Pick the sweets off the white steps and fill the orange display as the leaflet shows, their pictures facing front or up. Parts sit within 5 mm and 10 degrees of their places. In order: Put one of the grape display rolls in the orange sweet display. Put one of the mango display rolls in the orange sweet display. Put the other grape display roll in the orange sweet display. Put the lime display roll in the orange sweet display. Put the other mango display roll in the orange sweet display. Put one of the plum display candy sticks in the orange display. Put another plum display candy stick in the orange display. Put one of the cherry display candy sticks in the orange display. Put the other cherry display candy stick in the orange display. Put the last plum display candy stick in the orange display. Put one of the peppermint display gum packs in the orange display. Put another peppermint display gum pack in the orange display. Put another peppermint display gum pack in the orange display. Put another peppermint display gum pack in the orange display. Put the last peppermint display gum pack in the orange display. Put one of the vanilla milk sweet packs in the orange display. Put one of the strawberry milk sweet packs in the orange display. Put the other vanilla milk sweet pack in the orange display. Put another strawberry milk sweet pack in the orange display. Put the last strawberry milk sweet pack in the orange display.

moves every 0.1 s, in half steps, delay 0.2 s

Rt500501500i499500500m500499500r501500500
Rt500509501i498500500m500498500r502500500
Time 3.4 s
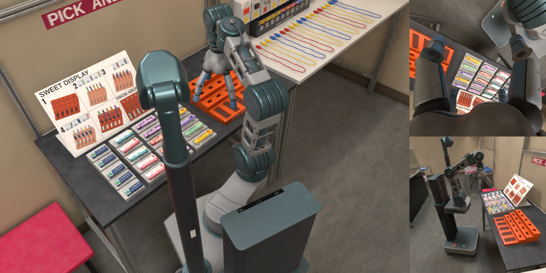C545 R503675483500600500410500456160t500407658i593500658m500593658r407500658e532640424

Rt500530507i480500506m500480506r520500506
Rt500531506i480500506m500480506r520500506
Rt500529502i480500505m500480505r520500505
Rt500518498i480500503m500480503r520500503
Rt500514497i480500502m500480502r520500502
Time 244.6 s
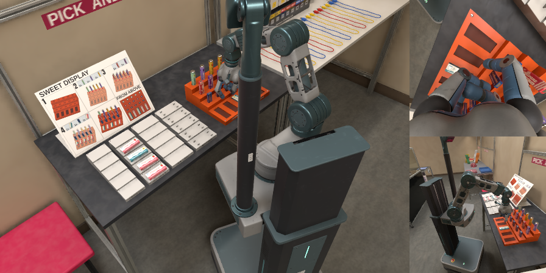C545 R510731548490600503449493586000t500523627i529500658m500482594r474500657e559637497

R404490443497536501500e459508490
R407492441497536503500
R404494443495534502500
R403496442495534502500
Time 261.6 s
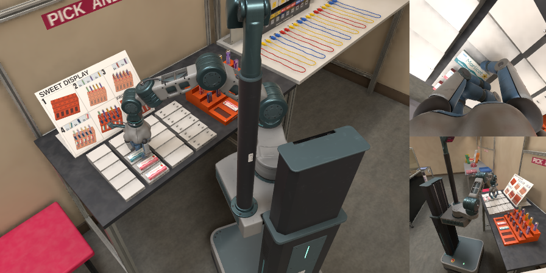C545 R421742476491600503576505565000t500523627i521500660m500482594r477500660e495655481

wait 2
R499488502
R499470502
R500454500
R501450498
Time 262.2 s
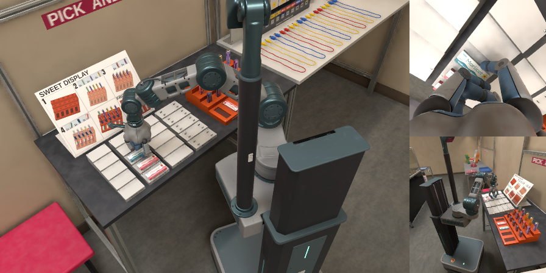C545 R421741477491600503576505565000t500523627i521500660m500482594r477500660e495654481

R500466500
hold
hold
hold
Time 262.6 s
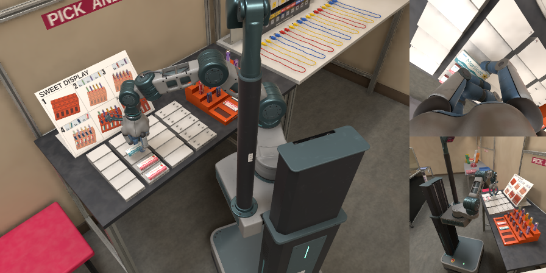C545 R421732477491600503576505565000t500523627i521500660m500482594r477500660e497651481

R512496509500494500500
R525494519501486498500
R543494532501476498500
R557500542503468497500e552486516
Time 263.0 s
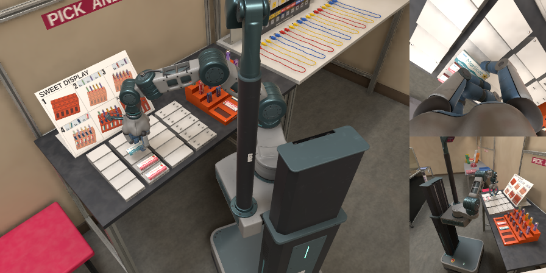C545 R422732478491600503574505567000t500523627i521500660m500482594r477500660e498651482

R566502550503462497500e557486518
R572502552501460496500
R572502552502460494500
R570502552504460495500
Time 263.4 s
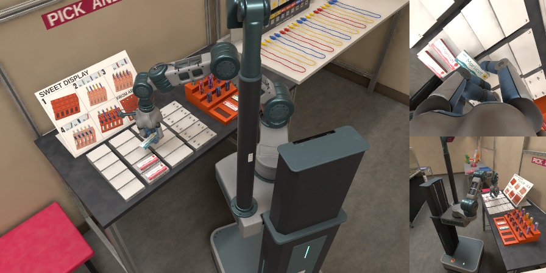C545 R434732487492600503556502583000t500523627i521500660m500482594r477500660e507648485

R570502552504460495500
R571504554504460495500
R571504554502460494500
R571502554501462496500
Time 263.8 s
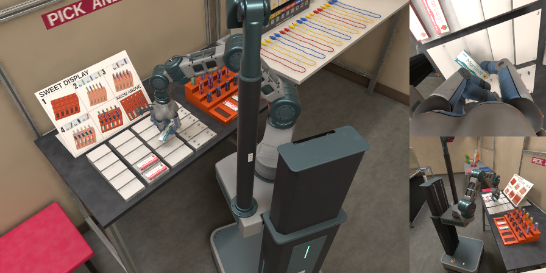C545 R449732498493600503530499595000t500523627i521500660m500482594r477500660e519643488

R571502554503462497500
R572502552504460495500
R570502552504460495500
R572504552504460495500
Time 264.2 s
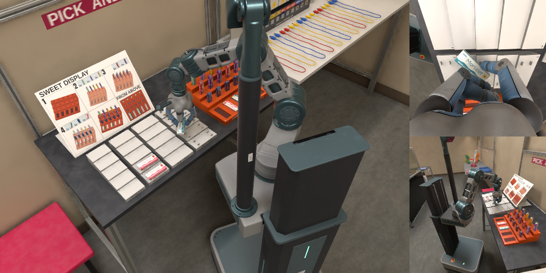C545 R464733509495600504502496600000t500523627i521500660m500482594r477500660e530639491

R571504554504460495500
R571502554504460495500
R569502553504460495500
R572502552503460497500
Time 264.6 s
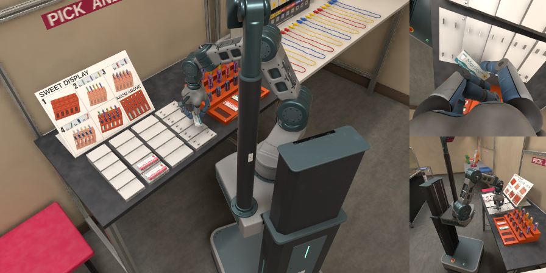C545 R478734520496600505473494596000t500523627i521500659m500482594r477500660e540637492

R572502552503460497500e540500501
R570504552504460495500
R565506547504464495500
R555512541501470496500
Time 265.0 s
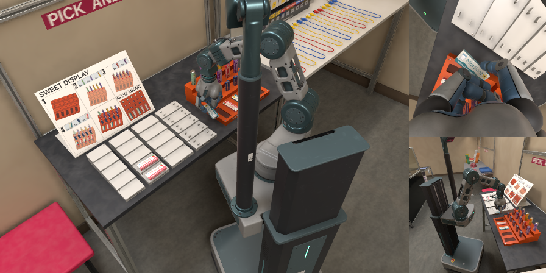C545 R493734531496600507447492584000t500523627i521500659m500482594r477500660e548635493

R535520527501480496500
R515526512
R501522503
R500512500500500500500
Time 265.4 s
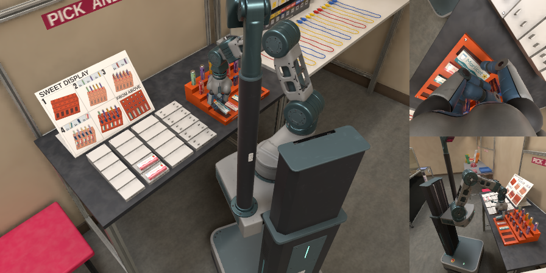C545 R503737538497600508432493573000t500523627i521500659m500482594r477500660e553636494

hold
hold
hold
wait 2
R501502498504498501500
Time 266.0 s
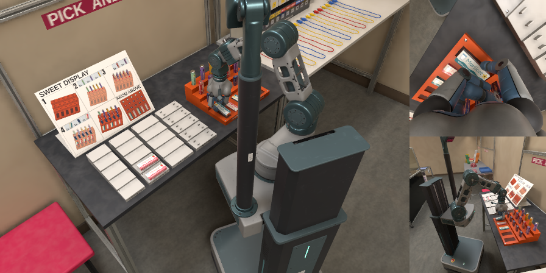C545 R503740539498600508432493573000t500523627i521500659m500482594r477500660e552636495

R503504497506498502500
R503504497506500500500
R503504499506500500500
R501506498504500501500
R501506498
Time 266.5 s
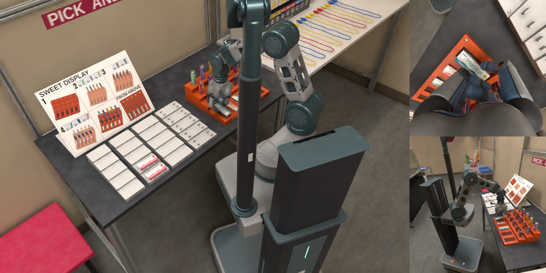C545 R503741538497599511431490572000t500523627i521500659m500482594r477500660e552636494

R500504496
R500502496
R501502496493498506500
R506504500487498512500
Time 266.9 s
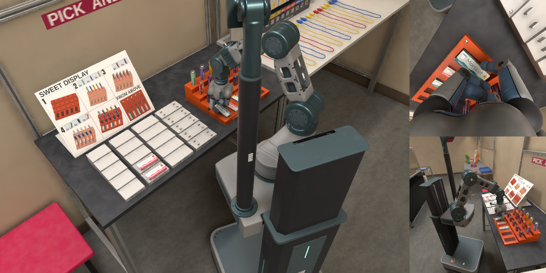C545 R503742538496599512431489572000t500523627i521500659m500482594r477500660e552636493

R505506504486498509500
R500508504489498500500
hold
hold
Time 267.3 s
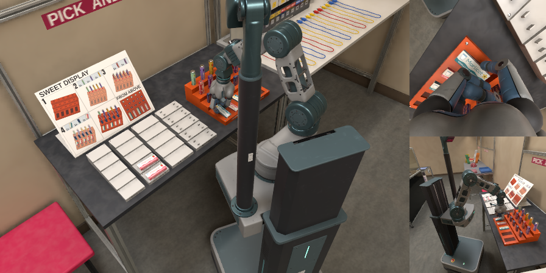C545 R504742538491599506431490572000t500523627i521500659m500482594r477500660e554636495

hold
Ri508500500r492500499
Ri509500500
Ri508500499
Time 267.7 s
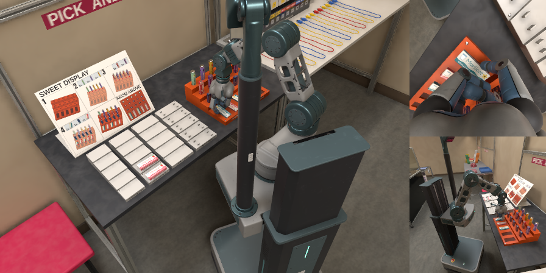C545 R504743538492600503430492571000t500523627i521500659m500482594r477500660e553637497

Ri505500500r495500498
Ri501500499r501500498
Ri499500499r503500498
Rr504500500
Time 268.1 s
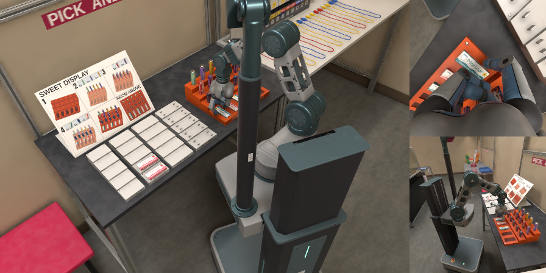C545 R504743538492600503430492571000t500523627i529500659m500482594r470500659e553637497

hold
hold
R500480500500502500500
R495462496500506500500
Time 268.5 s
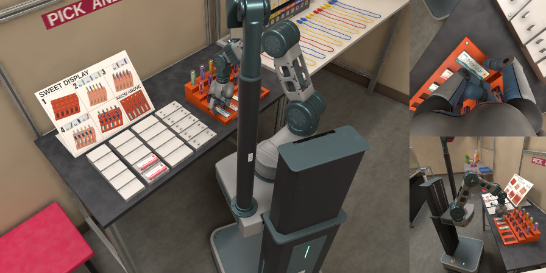C545 R504743538492600503430492571000t500523627i528500658m500482594r473500658e553637497

R481460482498518499500
R465470464497528501500
R450482452497534501500
R443490443496536500500
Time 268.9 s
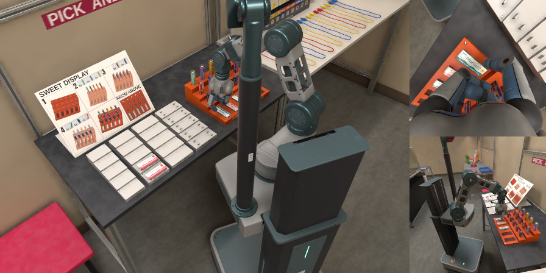C545 R502737536492600503435492575000t500523627i528500658m500482594r474500658e555635494

R440496440496538500500
R439496441497538503500
R440494440497538503500e473508487
R440494440497538503500
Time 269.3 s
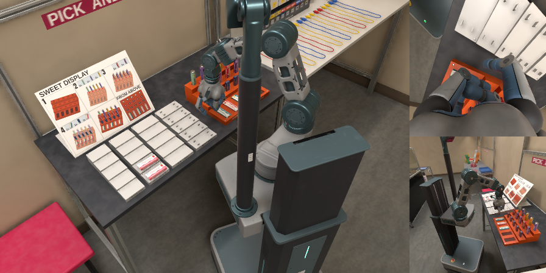C545 R491735525493600503456494590000t500523627i528500658m500482594r474500658e550635492

R442496440496538500500
R439496441496538500500
R439496441497538503500
R440494440497538503500
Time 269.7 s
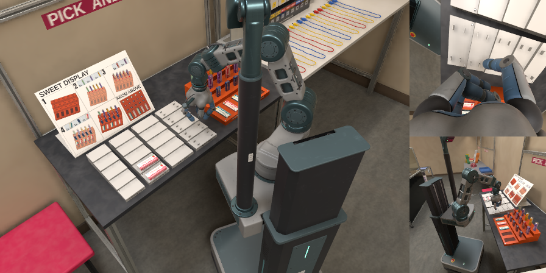C545 R479734513492600503482496598000t500523627i528500658m500482594r474500658e544636489

R442494440497538503500
R439496441497538501500
R439496441497538501500
R440496440497538503500
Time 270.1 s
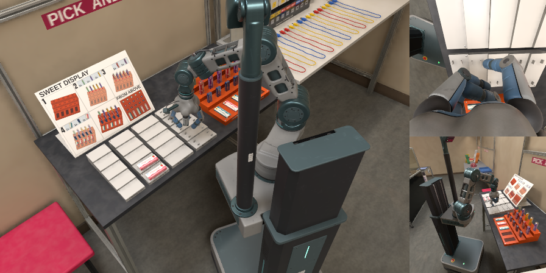C545 R466733500492600503510498599000t500523627i528500658m500482594r474500658e536637487

R440494440497538503500
R442494440497538503500
R439494441497538503500e454522481
R441496442495538502500
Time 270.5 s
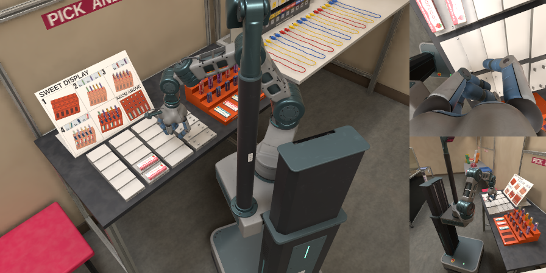C545 R454732488492600503537500593000t500523627i528500658m500482594r474500658e526639485

R442496440495538502500
R441498442497538501500
R445502448497534501500
R455508456497530501500
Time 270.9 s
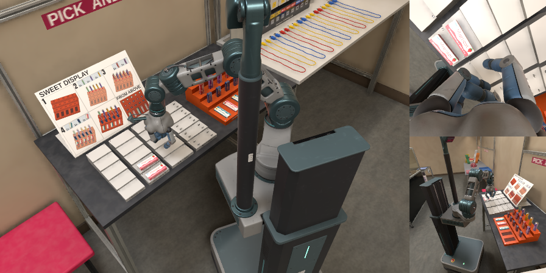C545 R442731476492600502561503579000t500523627i528500658m500482594r474500658e515644481

R475516475499520502500
R489522489499510502500
R499518497
R500512500
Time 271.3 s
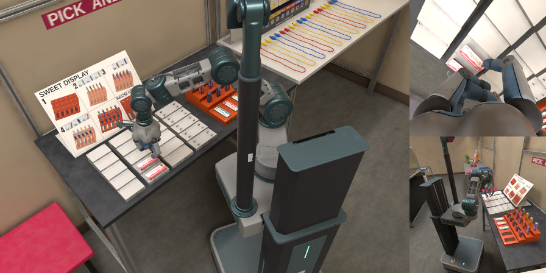C545 R433732467492600503576504565000t500523627i528500658m500482594r474500658e506648477

hold
hold
hold
hold
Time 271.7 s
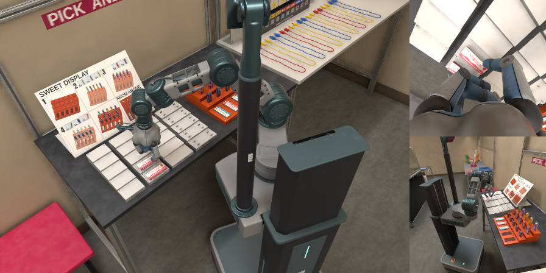C545 R432735466492600503577505564000t500523627i528500658m500482594r474500658e505649477

hold
R499518504
R498538506501500503500
R499546504
R500538500
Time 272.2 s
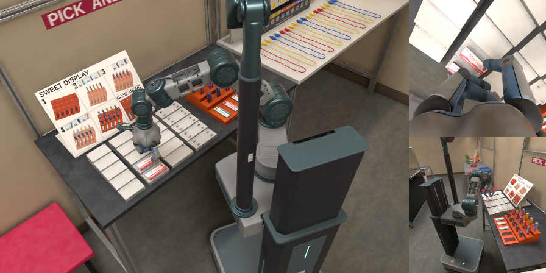C545 R432736466492600503577505564000t500523627i528500658m500482594r474500658e505649477

R500520500
R500508500
R500500500
hold
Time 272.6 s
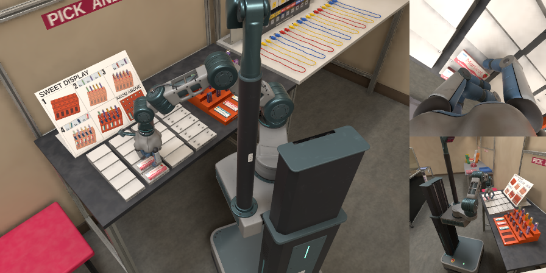C545 R432744467491600503577505564000t500523627i528500658m500482594r474500658e503651477

hold
Ri491500500r508500500
hold
Ri491500500
Ri491500499r507500499
Ri487500497r511500497
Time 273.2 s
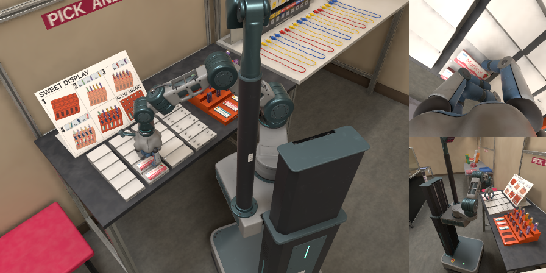C545 R432744467491600503577505564000t500523627i524500658m500482594r477500658e503651477

Ri485500495r515500495
Ri482500492r517500492
Rr518500492
Ri483500492
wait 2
R500486500
R500468500
R500452500
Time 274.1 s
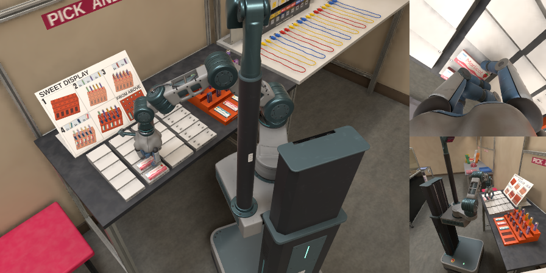C545 R432743467491600503577505564000t500523627i522500660m500482594r478500660e504651477

R500450500
R500468500
R500488500
hold
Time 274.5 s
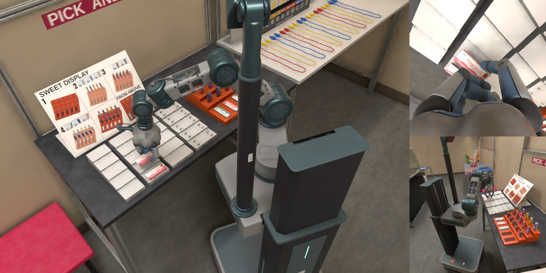C545 R432735467490599503577506564000t500523627i522500660m500482594r478500660e506648477

hold
R514496514501494498500
R529494529501488498500e528494511
R552494549501478498500
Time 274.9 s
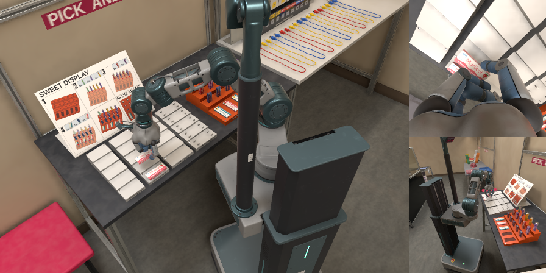C545 R432734467491600503576505564000t500523627i522500660m500482594r478500660e506648477

R565498563503470499500
R575500575503466497500
R580502579501464496500
R582500580501464496500
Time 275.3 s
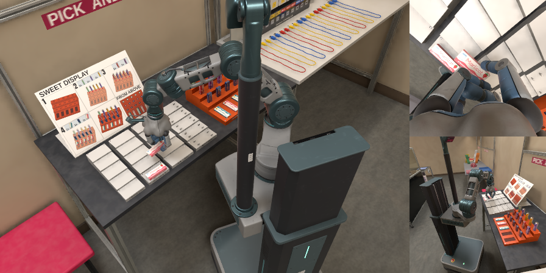C545 R443733478491600503564503576000t500523627i522500660m500482594r478500660e515645481

R582500580503464497500
R582500580503464497500
R581502582503464497500
R583502583504462495500
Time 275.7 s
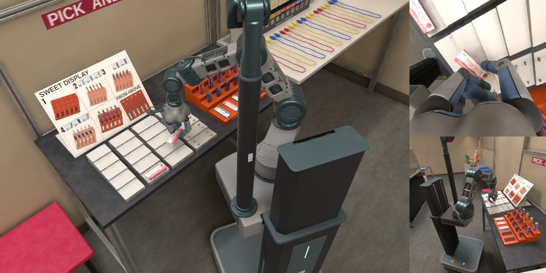C545 R460733495492600503542501591000t500523627i522500660m500482594r478500660e529639486

R582502580504462495500
R582500580503464497500
R582500580503464497500
R582502580503462497500e544500509
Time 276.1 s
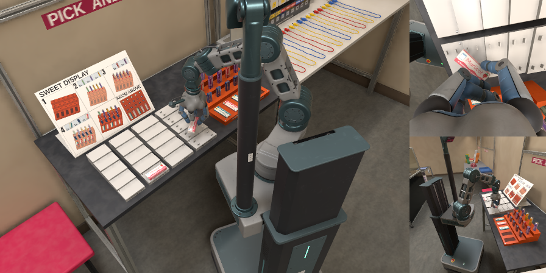C545 R477734511493600503517498599000t500523627i522500660m500482594r478500660e541636489

R580502581504462495500e537504510
R582500580504464495500
R582502580503464497500
R582502580503464497500
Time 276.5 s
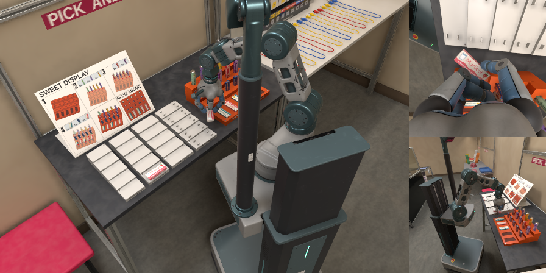C545 R494734528494600504490496599000t500523627i522500660m500482594r478500660e551635491

R582500580503462497500
R581500582503462497500
R582502580503464497500
R582502580505464498500
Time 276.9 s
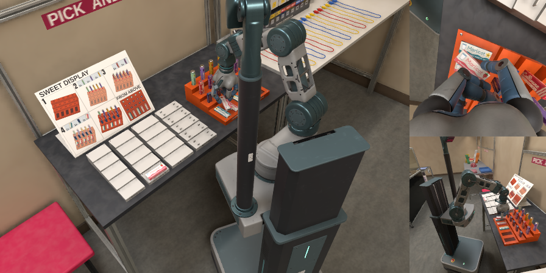C545 R511734545495600504464494593000t500523627i522500660m500482594r478500660e557636495

R580502579506464496500
R574504573504466495500
R562510561503470497500
R538520539503482499500e513522520
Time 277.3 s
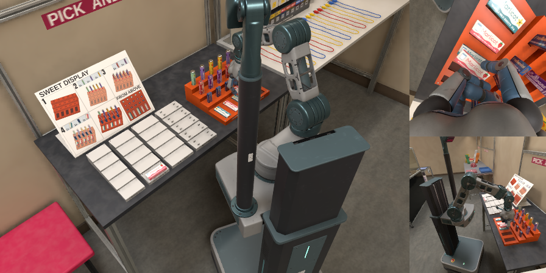C545 R528735562495600505441493581000t500523627i522500660m500482594r478500660e562637501

R517526517503492499500e504516512
R503520503e498508506
R499512502
hold
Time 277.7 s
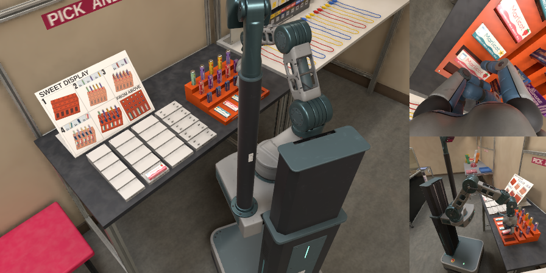C545 R535739569495600506432492573000t500523627i522500660m500482594r478500660e565641506

hold
hold
hold
hold
R501500498504500501500
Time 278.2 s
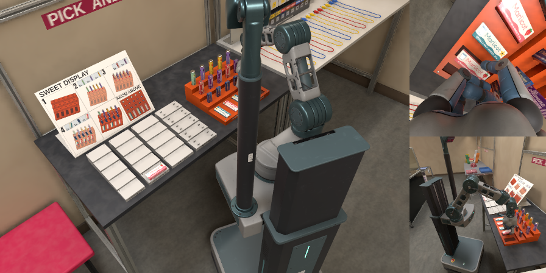C545 R535740569496600506432492573000t500523627i522500660m500482594r478500660e565642507

R502502494505500504500
R503504493505500504500
R502506494505500504500
R501506498
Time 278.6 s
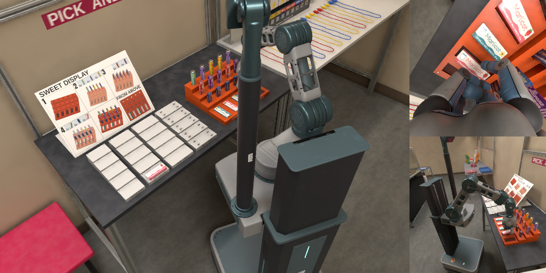C545 R535740568494599509432490573000t500523627i522500660m500482594r478500660e565641505

R501504498
R499504497
R500502496
R501502496493498506500
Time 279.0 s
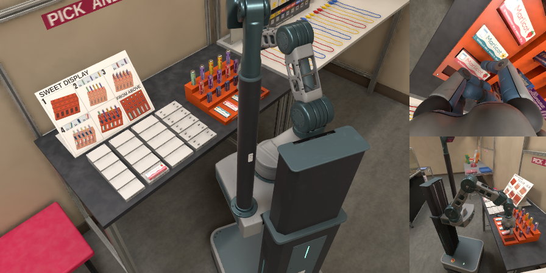C545 R535741568493599510433487573000t500523627i522500660m500482594r478500660e566641504

R504504500489498513500
R505508504486498507500
R500508504489498500500
hold
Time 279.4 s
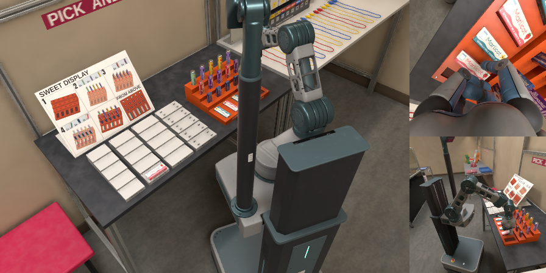C545 R536742567488599505433488573000t500523627i522500660m500482594r478500660e568641506

hold
hold
hold
hold
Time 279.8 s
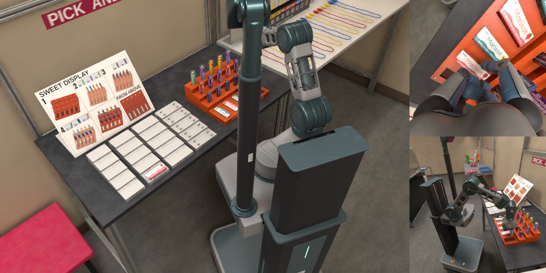C545 R535743568489599502432491573000t500523627i522500660m500482594r478500660e567643509

Ri508500500r496500500
Ri509500500r494500500
Ri508500499r492500500
Ri505500500r496500500
Ri500500499r500500499
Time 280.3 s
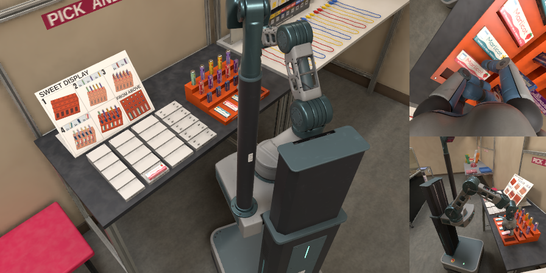C545 R535743568489599502432491573000t500523627i526500660m500482594r476500660e567643509

Ri498500499
Rr502500498
Ri499500499
hold
Ri500500499
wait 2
R500480500500502500500
R496462494500506500500
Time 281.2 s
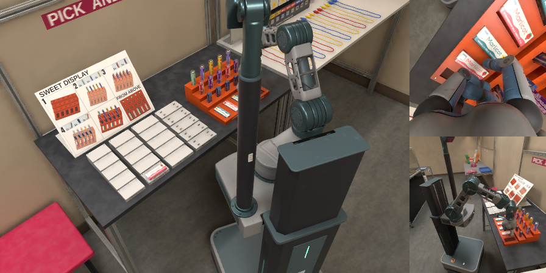C545 R535743568489599502432491573000t500523627i528500658m500482594r474500658e567643509

R475460471498516499500
R453470445496524499500
R435484427496530499500
R429492418497532501500
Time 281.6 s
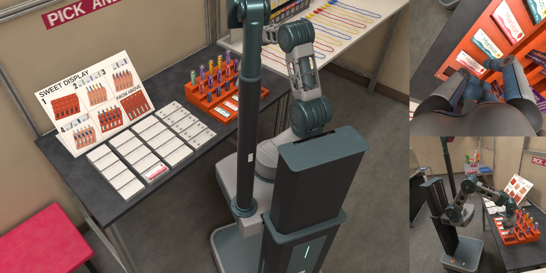C545 R534737565489599502436491576000t500523627i528500658m500482594r474500658e567640505

R429496414496534500500
R428496415496534500500
R426498415496534500500
R428498415495534502500
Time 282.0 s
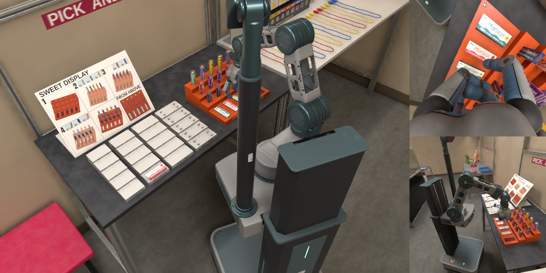C545 R520735549490599503455493589000t500523627i528500658m500482594r474500658e564635496

R429498414495534502500
R428496415496534500500e480500475
R426496415496534500500
R429496414497534501500
